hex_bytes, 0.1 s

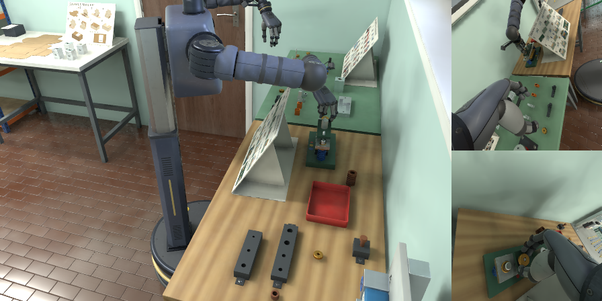R 376 739 1297, 0 100 0, 51 0 -86, 27, tips 13 24 125, 24 67 125, 6 66 125, -10 43 56, -22 42 51. L 188 579 1770, 0 100 0, -45 0 89, 57, tips 15 -11 124, 24 -82 125, 6 -83 126, -10 -40 66, -21 -40 59. Base. Camera 1672, -2 56 83, 100 4 0

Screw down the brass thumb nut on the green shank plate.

8008008008157F15ABB72800800800800800800800800800800800800800800800800800800800800800699800800800800800800800800800800800800800800800800800800
